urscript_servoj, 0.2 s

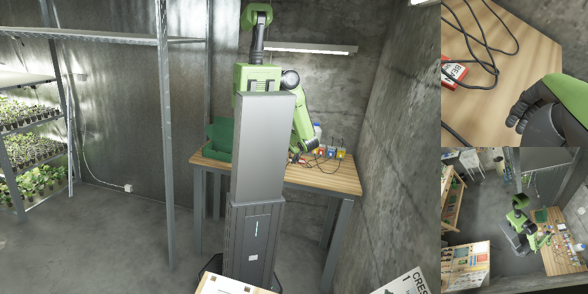R joints -16 25 106 -108 131, 269 -367 939, 10 7 -99, -60 -79 -12, 24, tips 15 28 123, 24 67 125, 6 67 125, -10 40 66. Torso joints 936. Base. Camera -1126 422 1688, 89 -21 -40, -21 -98 4
servoj([-0.2706, 0.4314, 1.8581, -1.8928, 2.2824])
rq_move(191)
set_thumb([0.015, 0.028, 0.123])
set_index([0.024, 0.067, 0.125])
set_middle([0.006, 0.067, 0.125])
set_ring([-0.010, 0.040, 0.066])
set_torso([0.936])
set_base([0.000, 0.000, 0.0000])

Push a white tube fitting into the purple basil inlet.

servoj([-0.2095, 0.4228, 1.7753, -1.9425, 2.4110])
rq_move(183)
set_thumb([0.015, 0.025, 0.124])
set_index([0.024, 0.068, 0.125])
set_middle([0.006, 0.068, 0.125])
set_base([0.000, 0.000, 0.0006])
